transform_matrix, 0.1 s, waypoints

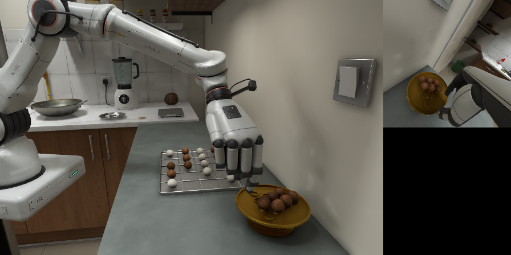R 760 -48 109, 6 1 -100, 42 -91 2, 21, tips 22 37 177, 22 97 178, 9 62 101, -14 55 91, -30 55 82. Base. Camera 727 -586 397, -16 94 -29, 99 16 -2
matrix: 0.907 0.416 0.062 0.760 0.416 -0.909 0.010 -0.048 0.061 0.017 -0.998 0.109; gripper: 0.021; thumb: 0.022 0.037 0.177; index: 0.022 0.097 0.178; middle: 0.009 0.062 0.101; ring: -0.014 0.055 0.091; little: -0.030 0.055 0.082
base: 0.000 0.000 0.000

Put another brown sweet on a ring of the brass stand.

matrix: 0.887 0.458 0.054 0.732 0.458 -0.889 0.014 -0.029 0.055 0.012 -0.998 0.107; thumb: 0.022 0.036 0.177; index: 0.022 0.096 0.178; middle: 0.009 0.062 0.103; ring: -0.014 0.056 0.091; little: -0.030 0.055 0.083
base: 0.001 0.000 -0.001
